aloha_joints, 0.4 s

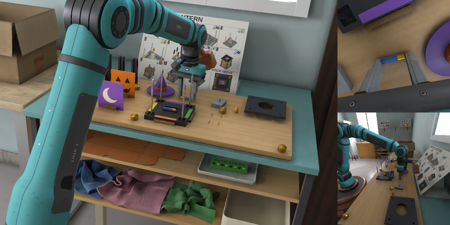R joints 8 23 87 0 70 -2, 859 -113 34, 0 0 -100, 9 100 0, 43. Camera -422 -457 607, 86 27 -44, 33 -94 7
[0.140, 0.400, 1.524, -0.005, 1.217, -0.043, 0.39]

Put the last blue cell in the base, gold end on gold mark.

[0.139, 0.377, 1.498, -0.006, 1.262, -0.047, 0.34]
